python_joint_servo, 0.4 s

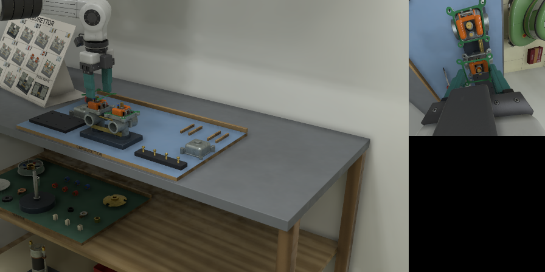R joints -69 82 103 128 -75 -85 31, 629 30 152, 0 0 -100, -100 4 0, 59. Torso joints 534. Base. Camera -581 -1080 705, 78 48 -39, 53 -85 2
arm.servo_j([-1.205, 1.433, 1.801, 2.242, -1.317, -1.479, 0.545])
arm.gripper.move(0.059)
torso.move(0.534)
base.move(0.000, 0.000, 0.000)

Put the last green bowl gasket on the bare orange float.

arm.servo_j([-1.222, 1.411, 1.836, 2.238, -1.282, -1.467, 0.535])
arm.gripper.move(0.056)
